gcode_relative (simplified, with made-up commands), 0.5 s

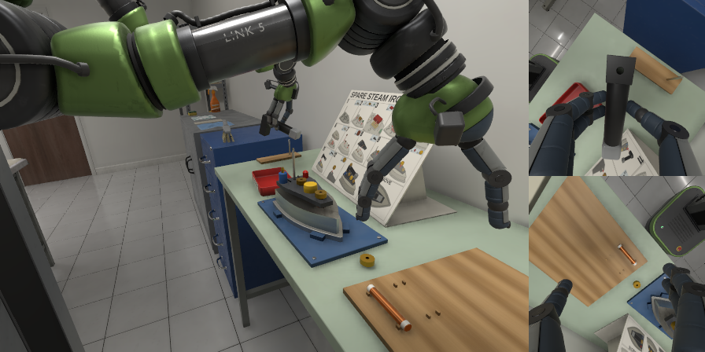R 511 -341 174, 0 0 -100, -77 64 0, 126, tips 0 -72 145, 12 71 147, -12 71 146. L 617 346 172, -19 27 -94, 86 50 -2, 23, tips 0 19 144, 12 -20 146, -12 -21 146. Base. Camera 235 -558 344, 31 89 -35, 93 -35 -8

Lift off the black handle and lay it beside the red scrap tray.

T1 G91 G1 X0.0 Y0.0 Z0.0 A0.0 B0.0 C0.0 S126.0
T2 G91 G1 X1.0 Y0.8 Z-90.4 A0.0 B0.0 C0.0 S7.9
T2 M100 (thumb) 0.0 0.6 1.1
T2 M100 (index) 0.0 1.1 -0.2
